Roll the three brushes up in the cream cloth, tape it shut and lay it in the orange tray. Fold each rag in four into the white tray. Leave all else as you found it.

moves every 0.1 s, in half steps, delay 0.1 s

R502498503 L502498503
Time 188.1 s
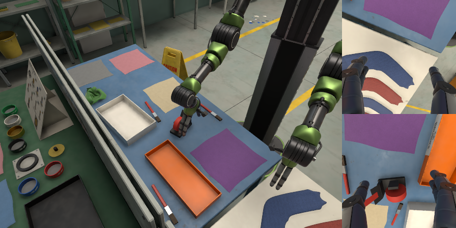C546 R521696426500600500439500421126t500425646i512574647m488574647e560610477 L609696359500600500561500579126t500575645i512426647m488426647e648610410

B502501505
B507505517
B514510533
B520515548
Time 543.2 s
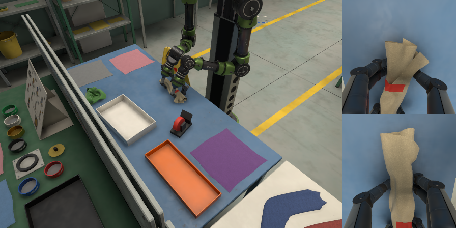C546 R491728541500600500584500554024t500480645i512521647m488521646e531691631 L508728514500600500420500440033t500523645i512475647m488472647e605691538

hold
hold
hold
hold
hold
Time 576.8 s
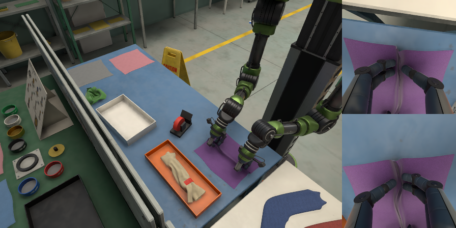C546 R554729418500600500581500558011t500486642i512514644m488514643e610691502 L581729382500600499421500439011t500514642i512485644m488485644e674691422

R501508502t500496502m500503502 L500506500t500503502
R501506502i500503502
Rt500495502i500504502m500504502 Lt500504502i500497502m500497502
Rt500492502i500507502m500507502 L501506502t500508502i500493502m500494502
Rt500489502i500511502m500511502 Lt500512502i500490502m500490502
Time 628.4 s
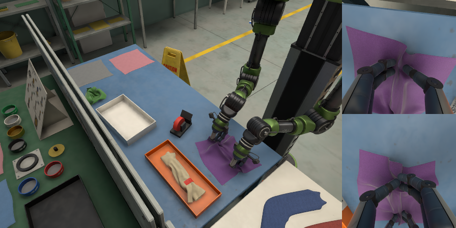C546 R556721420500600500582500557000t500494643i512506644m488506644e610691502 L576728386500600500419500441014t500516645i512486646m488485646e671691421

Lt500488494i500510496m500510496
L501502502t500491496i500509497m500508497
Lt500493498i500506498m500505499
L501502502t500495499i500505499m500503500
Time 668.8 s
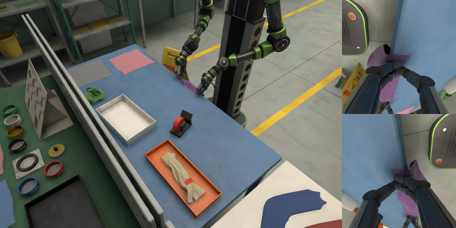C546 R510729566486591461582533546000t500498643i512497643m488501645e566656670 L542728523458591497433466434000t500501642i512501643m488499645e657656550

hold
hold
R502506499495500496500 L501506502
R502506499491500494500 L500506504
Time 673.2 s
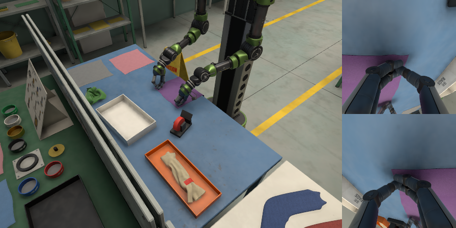C546 R473729538486591460582533546000t500498642i512497643m488501645e550666633 L506728496458591497433466434000t500501642i512500643m488499645e619666544

R479506485 L480506484
R485506488 L486506490
R491506494 L491506494
hold
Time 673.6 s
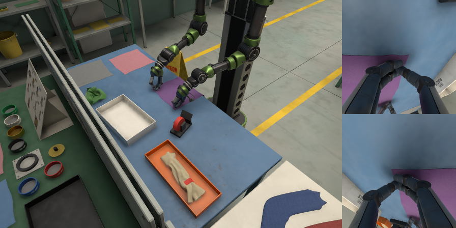C546 R469729535486591460582533546000t500498642i512497643m488501645e547666629 L502728493458591497433466434000t500501642i512501643m488499645e614666542

L500506500
R500506500
hold
hold
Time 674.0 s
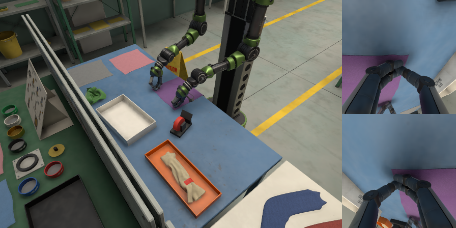C546 R469729535486591460582533546000t500498642i512497643m488501645e547666629 L502728493458591497433466434000t500501642i512500643m488499645e614666542

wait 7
R501502502 L503502501
R501496502501500502500 L504496502t500488494i500508497m500510495
R504484502 L506484501497500499500t500487493i500508496
R507472503500500504500 L508474502i500509495m500511494
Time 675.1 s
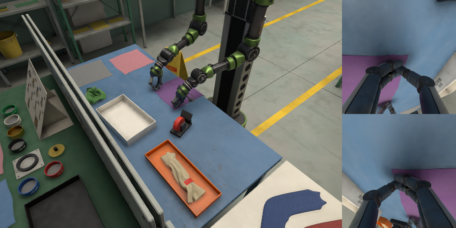C546 R468729535486591461582533546000t500499642i512497643m488501645e547667629 L502728492458591497433466434000t500501642i512500644m488499645e614667542

R509460504502500506500t500509495i500496497m500493496 L512462504493500500500t500492496i500505497m500507496
R511458507502502511500t500499500i500504501m500501500 L515460505491500501500t500502500i500498500m500499499
R516460511503502512500t500487503i500515503m500512502 L520462509488498500500t500513503i500488502m500489501
R521466515501502513500t500490503i500510502m500507501 L524468511487498501500t500509503i500492502m500493501
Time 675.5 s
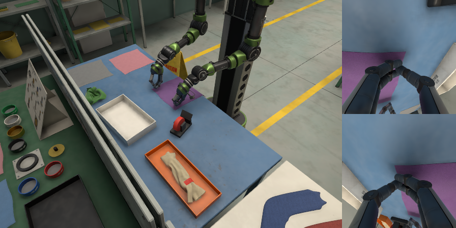C546 R469723536482591461581535546000t500498642i512500644m488503645e548667631 L503723493458591494433464435000t500502643i512498645m488497645e617667543

R528470518500500514500t500485503i500515502m500512501 L528472518485498502500t500515503i500487502m500487502
R537476524501500516500t500494501i500506501m500505500 L536476522486498504500t500506501i500495501m500495501
R545480530499502517500t500491500i500509500m500509500 L544480532485498507500t500509500i500491500m500491500
R553484535499502517500t500497500i500504500m500504500 L550484537485500507500t500503500i500497500m500497500
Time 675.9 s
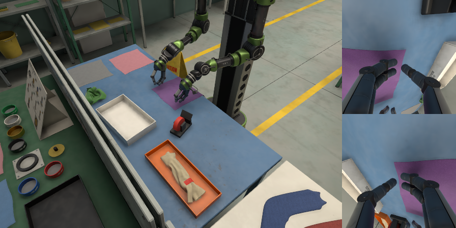C546 R473718539475589462578542546011t500485645i512513646m488513646e553666637 L508718495457589486434459438011t500515646i512487647m488486647e623666546

R558486539496502517500t500493500i500507500m500507500 L553486542484500508500t500507500i500493500m500493500
R561486540495500518500t500496500 L556486543484500508500t500503500i500496500m500496500
R563488543495500518500t500494500i500507500m500506500 L558488544485498510500t500506500i500493500m500493500
R563490543495500518500i500504500 L558490546485498510500t500503500i500496500m500496500
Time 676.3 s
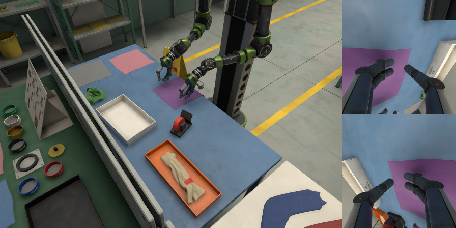C546 R482715545465585461574550544023t500479645i512519646m488519646e558664648 L516715501454586478436450441023t500521646i512481647m488481647e635664549

R564492545495502518500t500495500i500506500m500506500 L558492546483500511500t500506500i500494500m500494500
R563494543496502519500t500496500 L558494546483500511500t500504500i500497500m500497500
R563498543496500519500t500495500i500505500m500505500 L558498546484500512500t500506500i500494500m500494500
R562502541494500520500t500496500i500504500m500504500 L557502545484500512500t500503500i500496500m500497500
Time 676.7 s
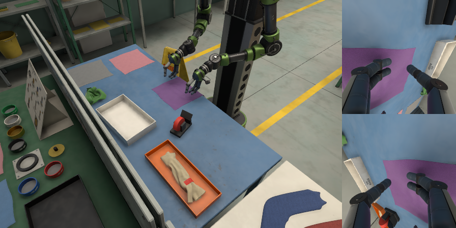C546 R493714552456580459569559542034t500474645i512525646m488525646e560661661 L526714509449581469439441446034t500526646i512475647m488475647e648660547

R559510541494500520500t500495500i500505500m500505500 L556512543482500513500t500505500i500494500m500494500
R559518541492500521500t500496500 L556518543482500513500i500497500m500497500
R558526539492500521500t500495500i500505500m500505500 L554524544481500515500t500505500i500495500m500494500
R557530537492498521500m500504500 L554530541481500515500m500497500
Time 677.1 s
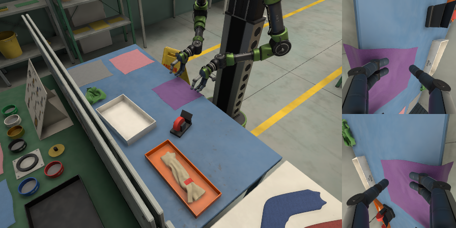C546 R502714559448574457562567541043t500469645i512530646m488530646e553657671 L534715516444574463443433452043t500530646i512471647m488471647e657656538

R554536537491498520500t500495500i500505500m500505500 L551536539481502515500t500505500i500494500m500494500
R549540536491498520500m500504500 L550540537482502513500i500496500m500497500
R545546533491500520500t500496500i500504500m500504500 L546546535485500514500t500504500i500496500m500496500
R541552531491500520500 L541550531485500514500t500503500i500497500m500497500
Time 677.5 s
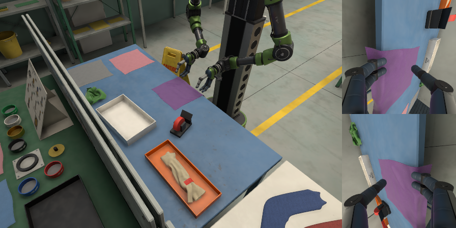C546 R512720566439563452551578537054t500464645i512535646m488535646e539656672 L544720524437563454450423461054t500536646i512465647m488465647e654655522

R535552525490500518500 L535552525487500513500
R529550520492500514500 L527548521489500512500
R520538513494502509500 L519538514492498510500
R514526510497502507500 L513526509494498506500
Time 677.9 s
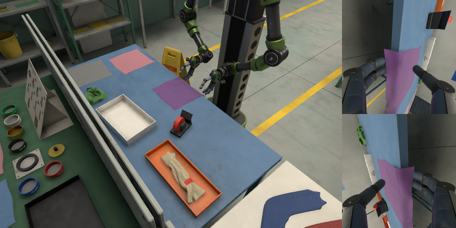C546 R518727570433554449543584532059t500461645i512537646m488537646e530659662 L550727528432555450456416467059t500538646i512463647m488463647e641658514

R508514505 L508514505
hold
R501502502500500500500 L501502502
hold
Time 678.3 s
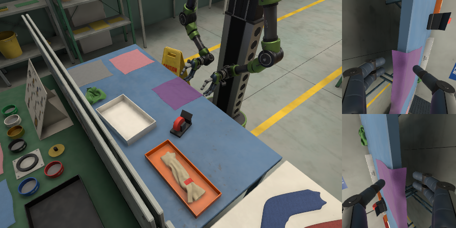C546 R520732572431550448540587530059t500461645i512537646m488537646e529661657 L552732529431550448460413470059t500539646i512462647m488463647e637660515

hold
hold
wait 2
R500502500 L500502500
hold
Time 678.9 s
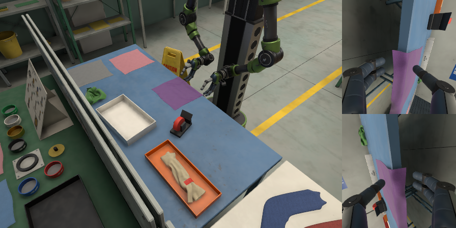C546 R520732572431550448540587530059t500461645i512537646m488537646e529661658 L552732530431551448460414470059t500539646i512462647m488463647e636660515

hold
hold
R499502498 L499502498
R497504495 L495504496
R493506488 L489506490
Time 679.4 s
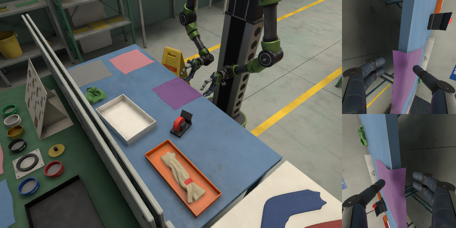C546 R520732572431550448540587530059t500461645i512537646m488537646e530661658 L552732529431551448460414470059t500539646i512462647m488463647e637660515

R489510483 L484510486
R484510479 L481510481
R479510478 L477510479
R478506481 L478506481
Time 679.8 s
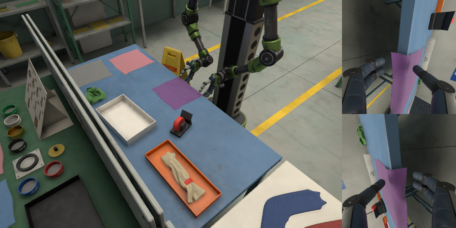C546 R518734569431550448540587530059t500461645i512537646m488537646e533661657 L549734527431551448460414470059t500539646i512462647m488463647e639660519

R480504484t500503500i500498500m500497500 L479504482t500497500i500503500m500503500
R488500489t500505500i500497500 L485500488t500495499
R491498494t500503500 L490498492t500497500i500503500m500503500
R497496495t500503500m500498500 L495496496t500497500i500503500m500503500
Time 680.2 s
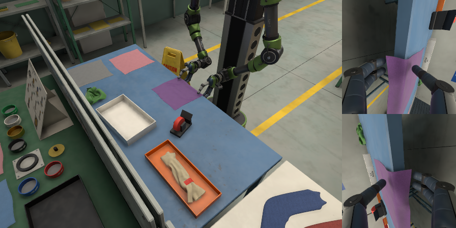C546 R515735566431550448540587530054t500464645i512536646m488535646e538662658 L546735524431551448459414470054t500536645i512464647m488465647e642661524

R499494498t500508498i500493499m500493499 L499494498t500492499i500507499m500507499
R501494502t500505500i500495500m500495500 L501494502t500495500i500505500m500505500
R502494503t500505500m500495500 L502494503i500503500m500503500
R502494503t500502501i500496501m500496501 L502494503t500493499i500506499m500506499
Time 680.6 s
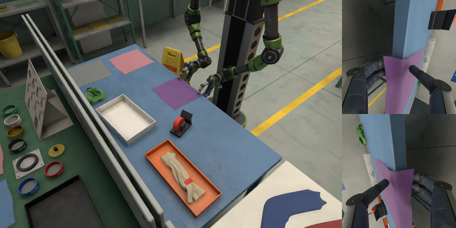C546 R514734566431550448540587530043t500470645i512530646m488530646e538662658 L545734524431551448459414470043t500530645i512470646m488470646e642661525

R504494502t500502500i500499500m500499500 L504494502t500496500i500505500m500505500
R504494502t500508498i500494499m500494499 L504494502t500496500
Rt500505500i500495500m500495500 Lt500497501i500504501m500504501
R504494502 L504496502i500504500m500504500
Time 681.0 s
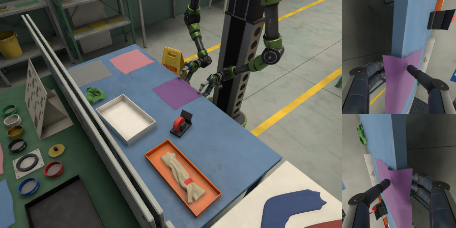C546 R515733566431550448540587530035t500475644i512527646m488526646e537662659 L546733524431551448460414470034t500525645i512474646m488474646e643660524

R504494502t500502502i500496501m500496501 L504494502t500498500i500502500m500502500
R504494502t500503500i500496500m500496500 L504494502t500492497i500507498m500506498
R504496502t500505500i500495500m500495500 L504494502t500495500i500505500m500505500
R504496502t500505500i500495500m500495500 L504494502
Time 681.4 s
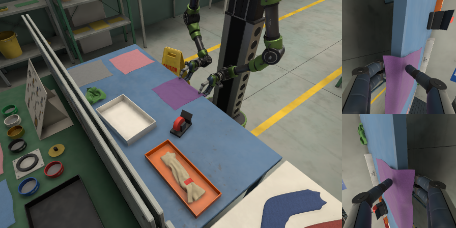C546 R515732566431550448540587530028t500478646i512523647m488522647e537661659 L546732524431551448459414470028t500522645i512478646m488478646e643660523

R504496502t500505500i500495500m500495500 L504494502t500499502i500503501m500503501
R502496503t500505500i500495500m500495500 L504496502t500497501i500504501m500504501
R503494505t500505500i500495500m500495500 L504496502t500495500i500505500m500504500
Rt500505500i500495500m500495500 L502496503t500494500i500505500m500505500
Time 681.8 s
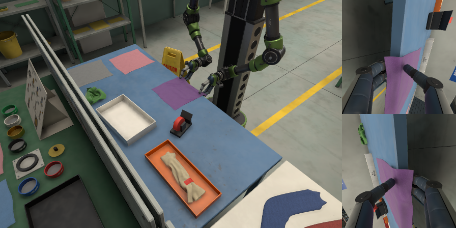C546 R516732567431550448540587530015t500484645i512516647m488516647e536661659 L547731525431550448460414470017t500517646i512483647m488483647e643660522

R504494502t500505500i500495500m500495500 L502494503t500494500i500506500m500506500
R504496502t500505500i500495500m500495500 L502494503t500495500i500505500m500505500
R504496502t500505500i500495500m500495500 L504496502t500494500i500506500m500505500
Rt500505500i500495500m500495500 Lt500494500i500506500m500506500
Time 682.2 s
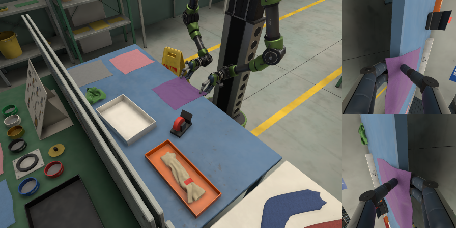C546 R516731567431550448540587530004t500490645i512511647m488511647e535661660 L547731525431551448460414470004t500510646i512489647m488489647e643659521

Rt500505500i500495500m500495500 Lt500494500i500506500
Rt500505500i500495500m500494500 Lt500494500i500506500m500506500
Rt500506500i500494500m500494500 Lt500498499i500508499m500506500
Rt500502499i500493499m500493499 Lm500507499
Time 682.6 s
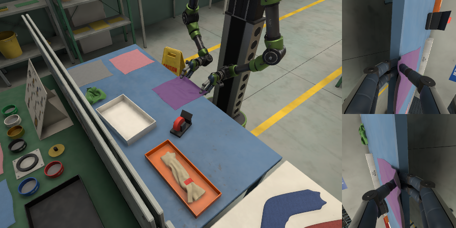C546 R517730567431550448540587530000t500493647i512508648m488507648e534661660 L547730525431550448460414470000t500508647i512492649m488493648e643659520

R500500500t500506498i500495498m500495498 L500500500t500490496i500509496m500506497
Rt500513494i500489495m500489495 Lt500488495i500508496m500507496
Rt500520490i500485492m500485492
Rt500522488i500483491m500482491
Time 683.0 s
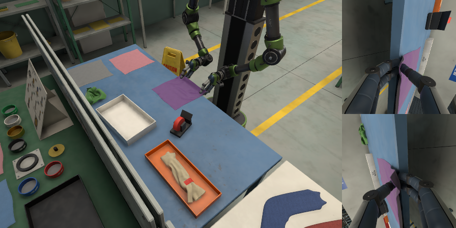C546 R517730567431550448540587530000t500493647i512507648m488506648e534661660 L547730525431550448460414470000t500508647i512494648m488494648e643659520

Ri500483492
Rm500483492
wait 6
L499500498
L496500498
hold
L495500496t500489496
Lm500507497
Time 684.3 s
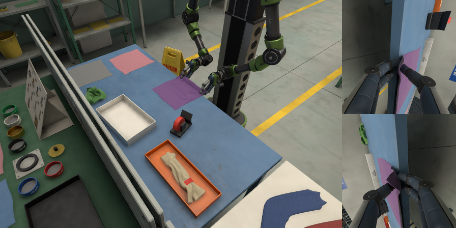C546 R517730567431550448540587530000t500494646i512506648m488506648e534661660 L547730525431551448459414470000t500508647i512493648m488493648e643659520

L495500496
hold
hold
hold
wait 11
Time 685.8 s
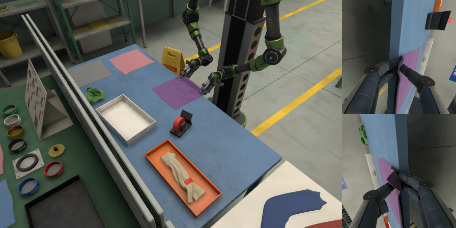C546 R517730567431550448540587530000t500494646i512506647m488506648e534661660 L547730525431551448459414470000t500507647i512492648m488493648e643659520

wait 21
R500498500 L499500498
L501500502
R500494500 L501494502
R500488500 L501490502
R499482498t500520489 L501482502
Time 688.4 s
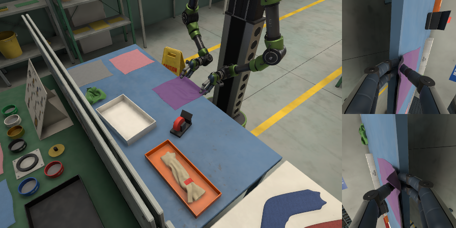C546 R517730567431550448540587530000t500494646i512506647m488506648e534661660 L547730525431551448459414470000t500507647i512493648m488493648e643659520

R496478498t500516492i500487494m500487494 L497478499
R492478495t500514493i500489495m500488495 L493476497t500489495
R490476492t500515493i500488495 L491476494i500510496m500509497
R486478490t500516492m500487494 L489478493t500488494m500509496
